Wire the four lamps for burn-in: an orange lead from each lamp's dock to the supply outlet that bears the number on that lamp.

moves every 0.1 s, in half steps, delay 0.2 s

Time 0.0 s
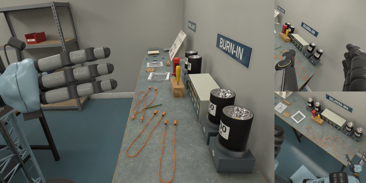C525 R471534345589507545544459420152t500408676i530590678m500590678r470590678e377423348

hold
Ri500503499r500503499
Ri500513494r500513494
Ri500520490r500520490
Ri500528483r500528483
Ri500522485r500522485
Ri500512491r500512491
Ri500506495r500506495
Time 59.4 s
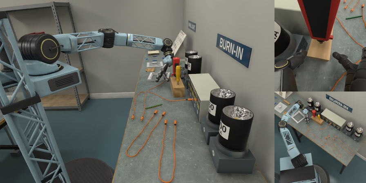C525 R557620548511572431401507491080t500447675i530625657m500551678r470625657e441543566

R501506491
R501506491
R502506494
R502504494
hold
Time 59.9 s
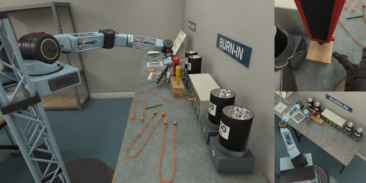C525 R558622546511572431401507491080t500447675i530625657m500551678r470625657e441544565

hold
hold
Rt500504500m500496500
R501500498t500505499m500495499
Rt500505498m500495498
Rt500505496m500495495
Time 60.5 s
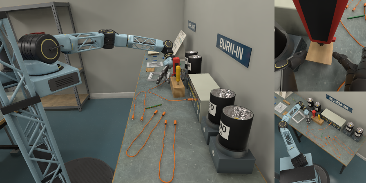C525 R558623545511572431401507491077t500448675i530625657m500549678r470625657e442545565

Rt500506493m500495493
Rt500504496m500499500
Rt500509501i500497503m500487501r500497503
Rt500517500i500493506m500474497r500493506
Rt500524498i500493506m500463491r500493506
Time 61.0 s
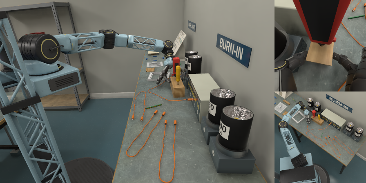C525 R558623545511572431401507491069t500453670i530625657m500545674r470625657e442545565

Rt500524496i500492506r500492506
Rt500524494i500492506m500465488r500492506
Ri500492506r500492506
Ri500492505r500492505
Ri500492505r500492505
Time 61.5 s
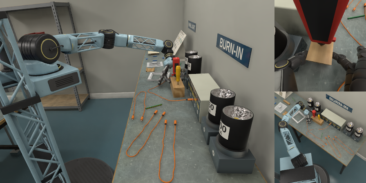C525 R558623545511572431401507491065t500455673i530614666m500543675r470614666e442545565

Ri500492505r500492505
Ri500492505r500492505
R498500499i500492504r500494503
R494500498500502500500
R488498499
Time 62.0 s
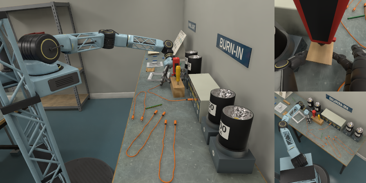C525 R558623545511572431401507491065t500455673i530602673m500543675r470602674e442545565

R482498498499504502500i500497501r500497501
R476498496499506502500
R472498496500508500500i500498501m500466489r500496501
R466498494500508500500
R464498493500508500500
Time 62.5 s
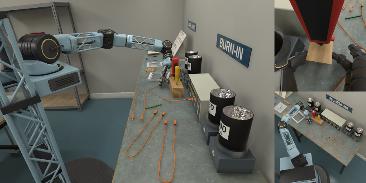C525 R555623545510572431400507493064t500454673i530595676m500542675r470597675e439544566

R465498491
R464498489500506500500
R466500487499506502500
R466500487499506502500
R467500485
